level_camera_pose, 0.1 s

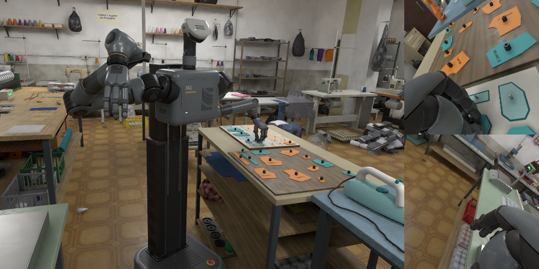R -231 184 870, 0 100 0, 13 0 -99, 96, tips 17 -13 122, 29 106 123, 6 107 125, -18 107 121. L 389 542 1813, -1 100 0, -67 0 74, 3, tips 17 -36 123, 24 -57 125, 6 -55 124, -14 -43 56. Base. Camera 583, 1 28 96, 100 -4 0
R442546468500600500513500401096t500500500i500500500m500500500r500500500 L597635703499600500433500574003t500500500i500500500m500500500r500500500 B500500500

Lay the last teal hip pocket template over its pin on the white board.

L597637703499600500433500574000t501492497i500505498m500503498r500501500
